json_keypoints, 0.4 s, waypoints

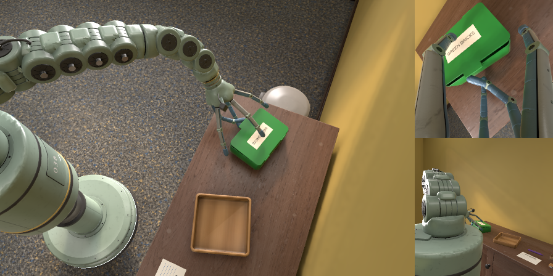R 725 -76 821, 28 -50 -82, -40 72 -57, 81, tips 0 -100 191, 110 -36 185, -17 -23 158, -7 9 191, -110 -36 186. Camera 473 -486 1785, 13 39 -91, 93 -37 -3
{"arm": {"points": [691.4, -16.4, 919.2, 745.5, -112.4, 850.0, 705.5, -40.2, 792.1], "thumb": [0.0, -100.3, 191.4], "index": [110.0, -35.7, 185.4], "middle": [-16.6, -22.8, 157.7], "ring": [-6.6, 9.1, 191.5], "little": [-110.0, -35.7, 185.8]}}

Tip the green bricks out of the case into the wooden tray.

{"arm": {"points": [691.7, -21.3, 932.7, 745.7, -117.3, 863.4, 705.8, -45.2, 805.6], "thumb": [0.0, -100.1, 191.5], "index": [109.3, -35.8, 185.9], "middle": [-16.8, -22.6, 157.8], "ring": [-6.2, 9.1, 191.4], "little": [-109.9, -35.7, 185.9]}}
